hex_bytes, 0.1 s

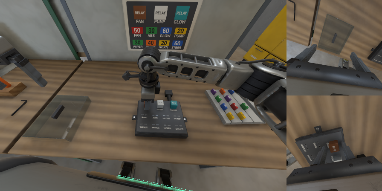R 19 355 261, 0 100 0, 5 0 100, 48. L -370 196 214, 0 100 0, 99 0 10, 110. Base. Head 9 50. Camera 420, 0 76 65, 100 0 0

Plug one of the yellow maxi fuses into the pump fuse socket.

7527F67818017FE88490C800800800800800800000800800800800800
